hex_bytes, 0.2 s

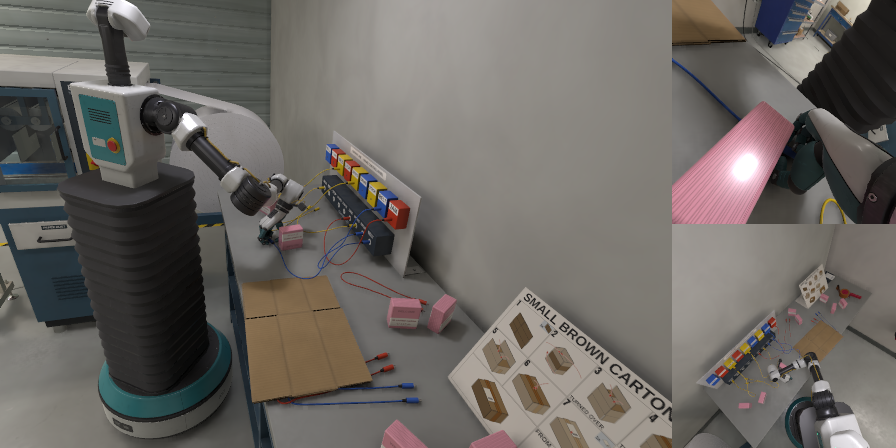R -179 768 1232, 5 100 -8, -82 0 -58, 13, tips 17 27 106, 17 67 108, 6 43 74, -10 40 66, -21 39 59. Base. Camera 764, 4 47 88, 100 -9 0

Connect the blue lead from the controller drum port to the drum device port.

7FE80B816800800800DB9800800800800800800800800800800800800800800800800800800
